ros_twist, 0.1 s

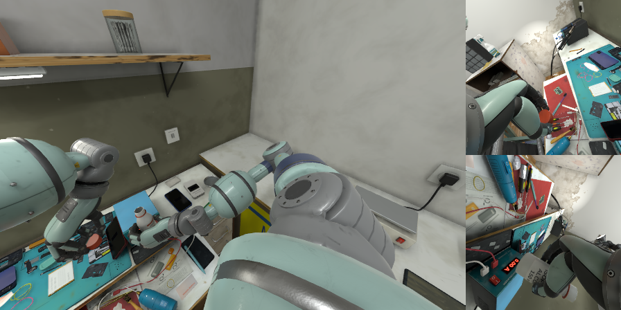R 493 -184 163, 93 -17 -31, 12 98 -16, 40, tips 15 16 124, 21 73 125, 3 71 125, -12 69 122. L 481 -66 272, 0 -7 -100, 6 -100 7, 24, tips 15 -26 124, 24 -64 126, 6 -65 125, -10 -43 56. Camera 96 -76 653, 42 -71 -56, -85 -52 1

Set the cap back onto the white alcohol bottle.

right_twist: {linear: {x: -0.022, y: 0.198, z: 0.008}, angular: {x: -0.07, y: -0.05, z: 0.76}}
right_gripper: {position: 0.026}
right_thumb: {thumb_x: 0.000, thumb_y: 0.000, thumb_z: 0.000}
right_index: {index_x: 0.000, index_y: 0.000, index_z: 0.000}
right_middle: {middle_x: 0.000, middle_y: 0.000, middle_z: 0.000}
right_ring: {ring_x: 0.000, ring_y: 0.000, ring_z: 0.000}
left_twist: {linear: {x: -0.003, y: 0.009, z: 0.000}, angular: {x: -0.44, y: 0.01, z: 0.00}}
left_gripper: {position: 0.009}
left_thumb: {thumb_x: 0.000, thumb_y: 0.000, thumb_z: 0.000}
left_index: {index_x: 0.000, index_y: 0.000, index_z: 0.000}
left_middle: {middle_x: 0.000, middle_y: 0.000, middle_z: 0.000}
left_ring: {ring_x: 0.000, ring_y: 0.000, ring_z: 0.000}
